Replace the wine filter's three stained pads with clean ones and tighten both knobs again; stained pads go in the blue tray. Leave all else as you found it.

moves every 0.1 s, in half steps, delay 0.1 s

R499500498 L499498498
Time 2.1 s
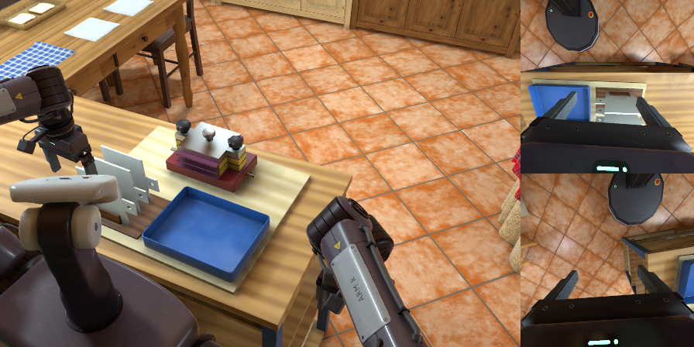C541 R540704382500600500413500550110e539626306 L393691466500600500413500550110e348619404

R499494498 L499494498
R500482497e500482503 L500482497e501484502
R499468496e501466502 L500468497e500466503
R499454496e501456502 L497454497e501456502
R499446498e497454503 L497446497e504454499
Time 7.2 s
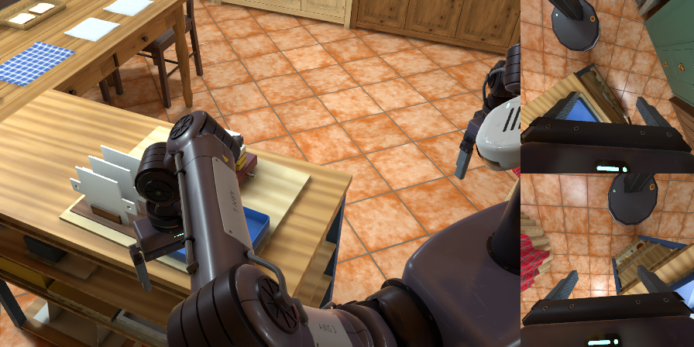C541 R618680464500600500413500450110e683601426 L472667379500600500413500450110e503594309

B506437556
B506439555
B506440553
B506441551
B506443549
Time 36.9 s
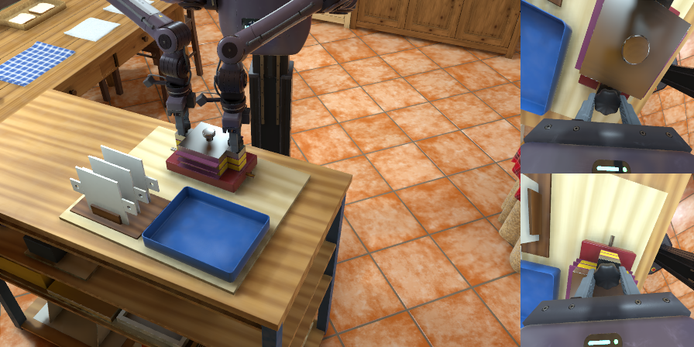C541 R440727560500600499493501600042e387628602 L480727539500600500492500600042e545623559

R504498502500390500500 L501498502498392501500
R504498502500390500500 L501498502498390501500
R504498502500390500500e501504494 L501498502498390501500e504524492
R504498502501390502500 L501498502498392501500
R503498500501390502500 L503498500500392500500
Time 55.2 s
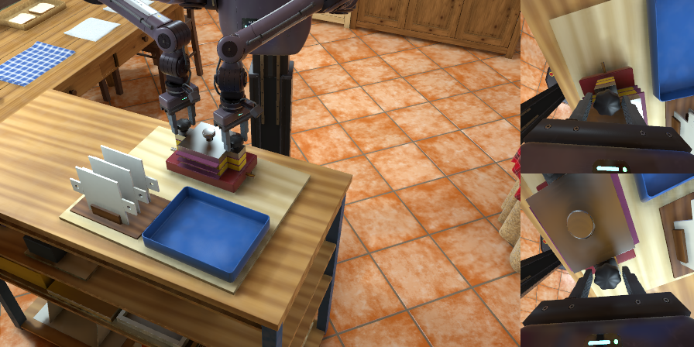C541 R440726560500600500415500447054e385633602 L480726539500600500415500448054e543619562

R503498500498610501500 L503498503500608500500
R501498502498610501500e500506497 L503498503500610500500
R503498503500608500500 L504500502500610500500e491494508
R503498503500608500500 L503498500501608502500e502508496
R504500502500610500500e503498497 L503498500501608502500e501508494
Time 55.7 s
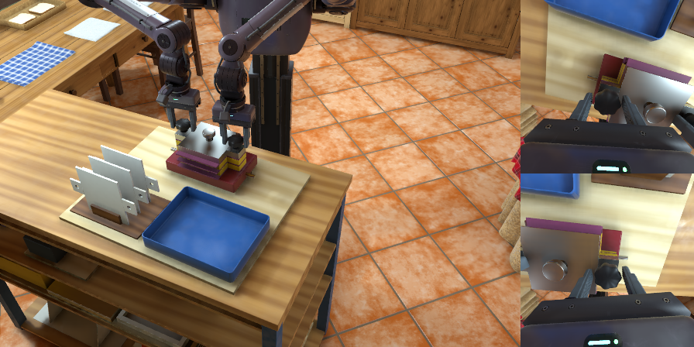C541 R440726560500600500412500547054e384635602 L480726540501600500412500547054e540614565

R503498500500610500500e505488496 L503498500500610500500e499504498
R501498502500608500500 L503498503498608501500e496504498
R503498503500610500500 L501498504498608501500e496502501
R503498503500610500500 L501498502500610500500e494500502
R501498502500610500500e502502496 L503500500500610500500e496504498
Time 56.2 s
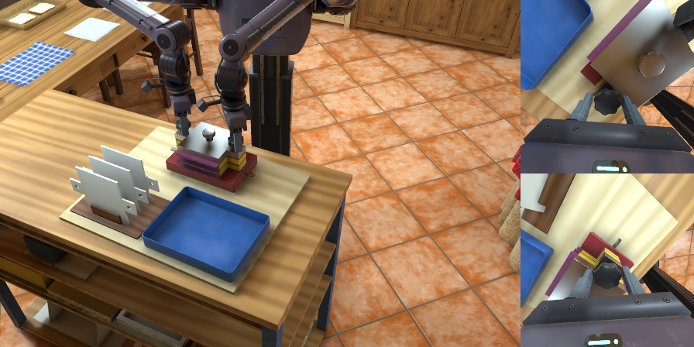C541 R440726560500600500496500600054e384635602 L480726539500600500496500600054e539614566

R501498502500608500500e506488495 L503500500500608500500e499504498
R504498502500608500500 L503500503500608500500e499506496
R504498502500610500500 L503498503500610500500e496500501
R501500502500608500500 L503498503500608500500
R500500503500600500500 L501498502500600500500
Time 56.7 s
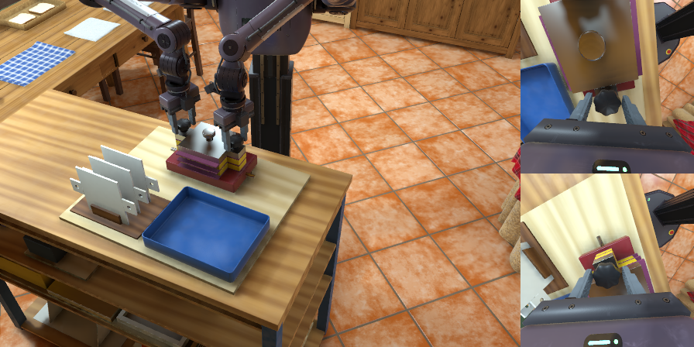C541 R440726559500600500584500554054e384635602 L480726539500600500584500554054e538613567

R501498504500586500500e502506496 L501498502500588500500
R503498503500552500500 L503498503500552500500
hold
hold
R503498500500500500477 L503500500500500500477
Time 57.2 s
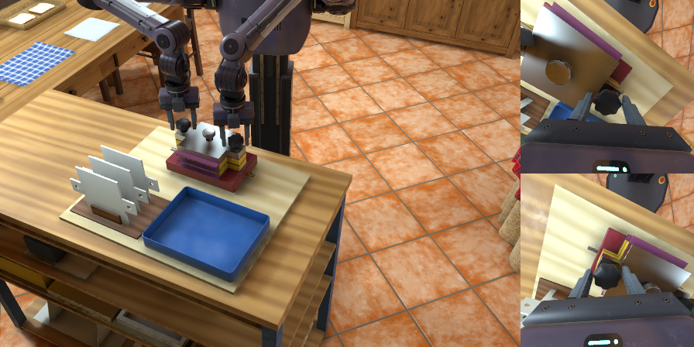C541 R440726560500600500600500505054e384636602 L480726539500600500600500505054e536610569

hold
R503498503 L503498503
hold
hold
hold
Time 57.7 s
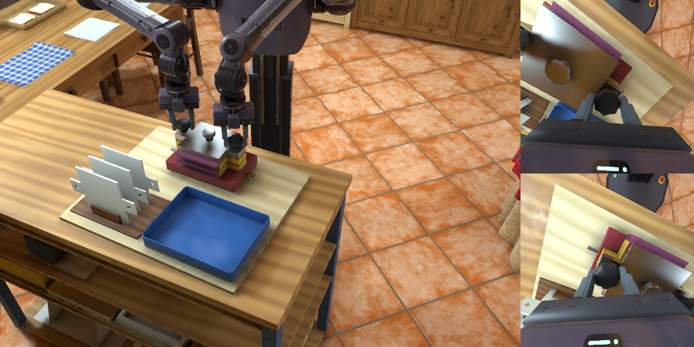C541 R440726560500600500600500505042e384636602 L480726539500600500600500505042e536610569

R505498503500492500500 L503498503500492500500
R505498503500454500500 L503498503500454500500
R505498503500412500500e505494496 L503498503500412500500
R504498502500392500500 L503498503500394500500
R504498502500388500500e506486498 L501498502500390500500
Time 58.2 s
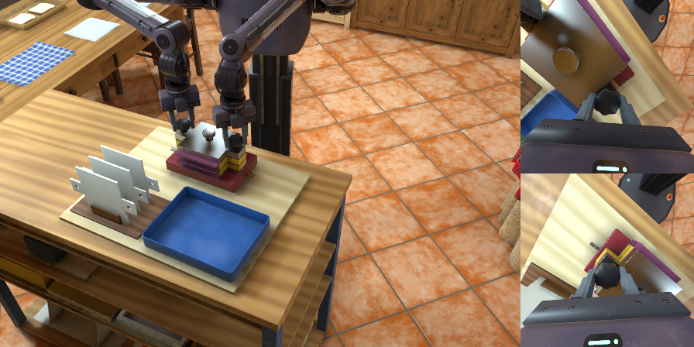C541 R440726560500600500588500547042e384635602 L480726539501600500588500548042e539614566

R504498502500390500500 L501498502500390500500
R504498502500390500500 L501498502500392500500
R504498502500390500500e505490496 L501498502500392500500
R504498502500390500500 L501498502498390501500
R504498502500390500500 L501498502500390500500
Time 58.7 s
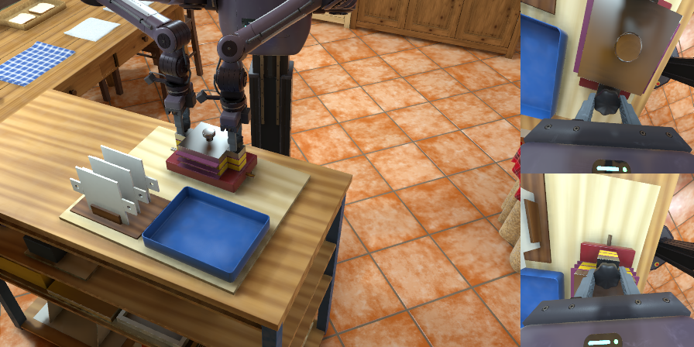C541 R440726560500600500514500599042e385632602 L480726539500600500513500599042e544620561

R503498500500390500500e505490496 L501498502500392500500
R503498500500390500500 L501498502500392500500
R503498500500390500500e507486497 L501498502500390500500
R503498500500390500500 L501498502500390500500
R503498500500392500500 L503498500500392500500e501518494
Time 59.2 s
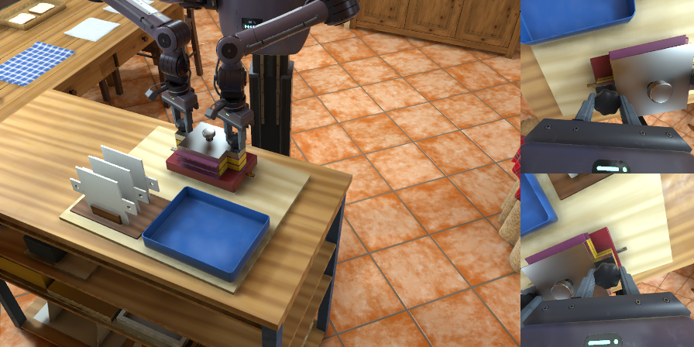C541 R440726560500600500415500553042e386629602 L480726539500600500415500553042e548631556

R503498500500392500500 L503498500500392500500e497502500
R504498499500390500500 L503498500500390500500e494496502
R504498499500390500500 L503498500500390500500
R504498499500390500500e500504497 L503498500500390500500e494506499
R506498501500390500500 L503498500500390500500e493500501
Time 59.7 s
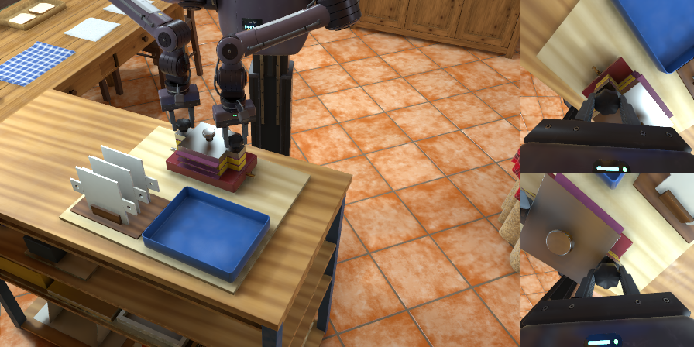C541 R440726560500600500412500453042e387627602 L480726539500600500412500453042e549632555

R506498501500390500500 L503498500500390500500e491496502
R506498501500390500500 L503498500500392500500e493500501
R506498501500390500500e497510497 L504498502500392500500e493500501
R506498501500390500500 L504498502500390500500e491498502
R506498501500392500500 L504498502502392499500e493502501
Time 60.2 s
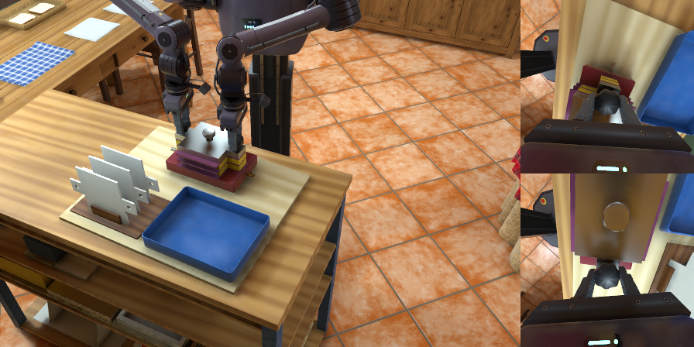C541 R439726560500600500486500401042e387627602 L480726539500600500485500401042e549632555

R506498501500400500500 L504498502500400500500e494506499
R507498502500414500512 L504498502500414500512e493500501
R507498502500448500500 L504498502500448500500
R505498503500482500500 L504498502500482500500
hold
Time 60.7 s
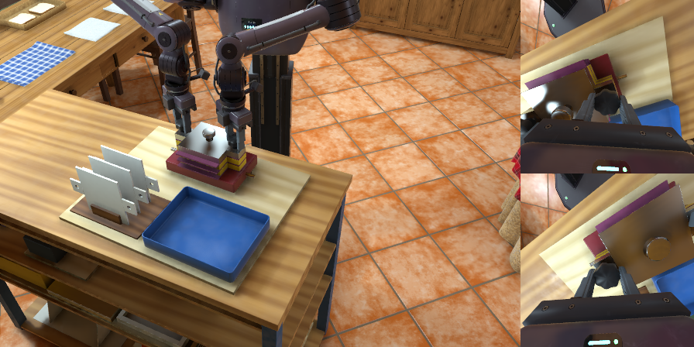C541 R440726560500600500563500422049e388625602 L480726539500600500563500422042e549632555

hold
hold
hold
hold
hold
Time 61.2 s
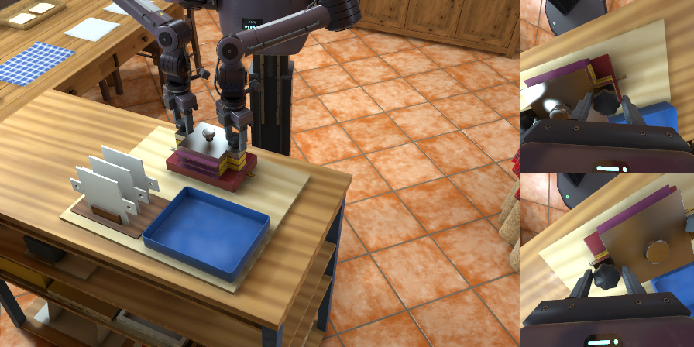C541 R440726560500600500563500423054e388625602 L480726539500600500563500423054e548632555

R503498500500546500500 L503500503500546500500
R503498500500592500500 L503500503500592500500e488476510
R501498502500608500500 L501498502501608502500
R503498503500610500500 L501496502501610502500
R504498502500610500500 L503498503500610500500e484470515
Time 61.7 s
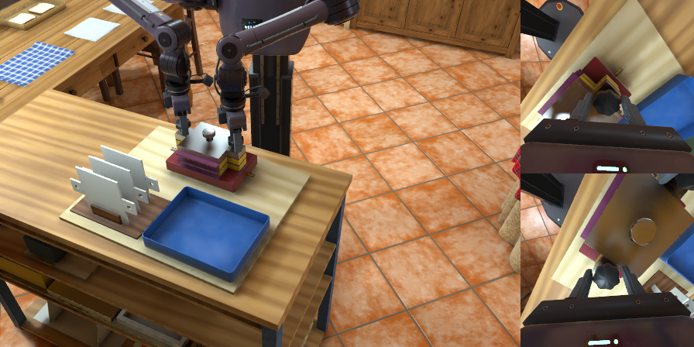C541 R440726560500600500513500401054e387627602 L480726539500600500513500401054e547627557

R501500502500608500500e499510496 L503500503500608500500
R501498502498608501500 L501498502498608501500
R501498502498610501500 L501498502498610501500
R503498503500610500500e500510497 L504498502500610500500e478472520
R504498502500610500500 L504498502500608500500
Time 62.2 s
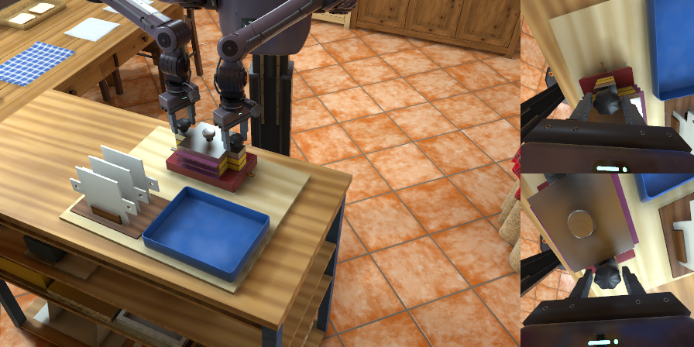C541 R440726560500600500415500447054e385631602 L480726539500600500415500448054e542617563

R504498502500608500500 L503498503500608500500
R503500503500608500500e499508498 L503498503500608500500e486488511
R501498502500610500500 L501498502501610502500e496500501
R501498502500610500500 L503500500501610502500e502506496
R503498500498610501500 L503500500498608501500e500506497
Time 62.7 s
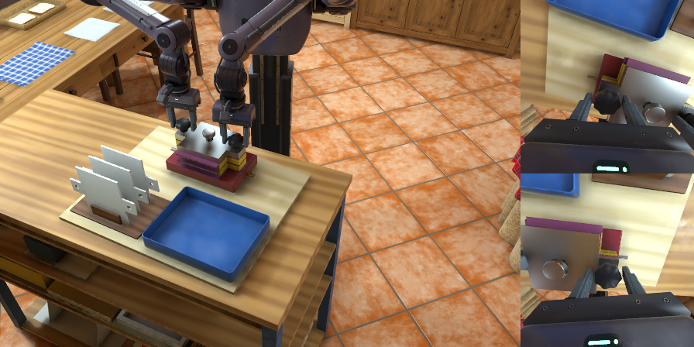C541 R440726560500600500412500547054e384633602 L480726539500600501412500547054e540614565

R504498502498608501500 L503498503498608501500e497502500
R503498503500608500500e502498496 L503496503500610500500e496500501
R501500504500610500500e505490496 L503498503500610500500e496504498
R501500502500610500500 L501500502500608500500e496506498
R503498500500610500500 L503500500500608500500e496502501
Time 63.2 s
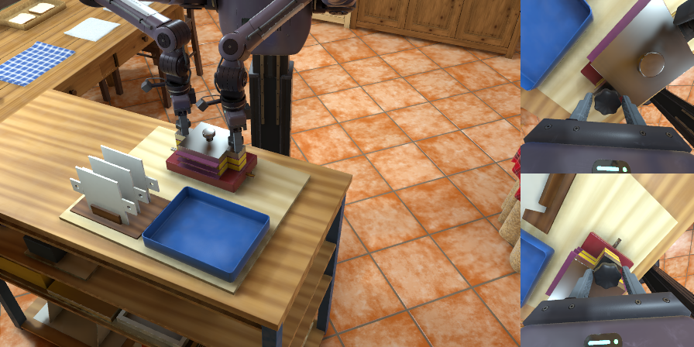C541 R440726560500600500486500599054e385633602 L480726539500600500486500599054e540614565

R503498500500610500500 L503498500500610500500e499504498
R503498503500608500500e503496497 L503498503500610500500e500504497
R503498503500608500500e505488496 L503498503500608500500e497504497
R503498503500608500500 L501498502500608500500
R501498502500600500500 L501500502501600502500
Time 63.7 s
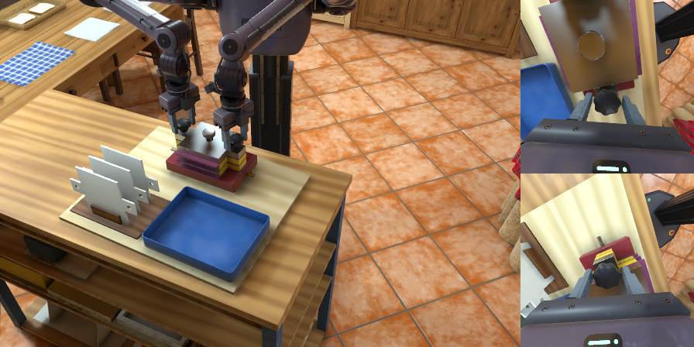C541 R440726560500600500584500554054e385634602 L480726539500600500584500554054e539613566

R501498502500586500500e500506497 L503500503500586500500
R503498503500552500500 L503498503500552500500
R504498502500518500500 L504498502500518500500
hold
R504498502500500500477 L504498502500500500477
